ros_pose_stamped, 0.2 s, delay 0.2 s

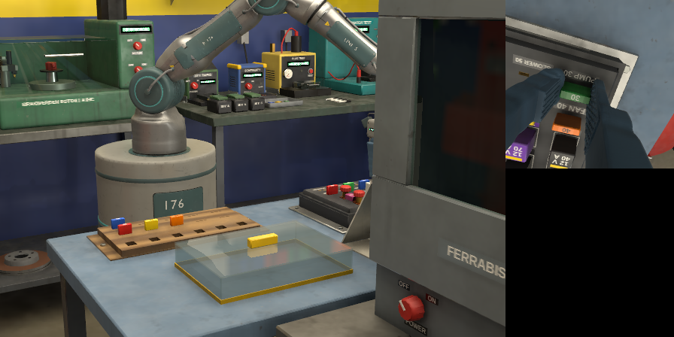R 474 454 58, 0 -1 -100, 1 100 -1, 28. Base. Camera 1811 -701 499, -85 48 -24, 49 87 0
pose: {position: {x: 0.4740, y: 0.4535, z: 0.0583}, orientation: {x: -0.007, y: -1.000, z: 0.004, w: 0.001}}
gripper: {position: 0.0278}
base: {forward: 0.0000, left: 0.0000, turn_left: 0.000}

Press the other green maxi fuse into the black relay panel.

pose: {position: {x: 0.4746, y: 0.4542, z: 0.0571}, orientation: {x: -0.007, y: -1.000, z: 0.005, w: 0.002}}
gripper: {position: 0.0428}
